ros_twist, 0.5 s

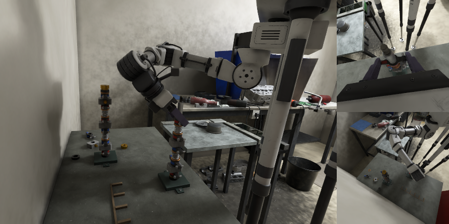R 396 277 998, -45 -55 -70, -78 63 0, 67. Base. Camera 159 811 1167, 45 -86 -25, -88 -48 8

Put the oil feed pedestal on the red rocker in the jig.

twist: {linear: {x: 0.000, y: 0.001, z: 0.001}, angular: {x: 0.00, y: 0.00, z: 0.00}}
gripper: {position: 0.086}
cmd_vel: {linear: {x: 0.000, y: 0.000}, angular: {z: 0.000}}
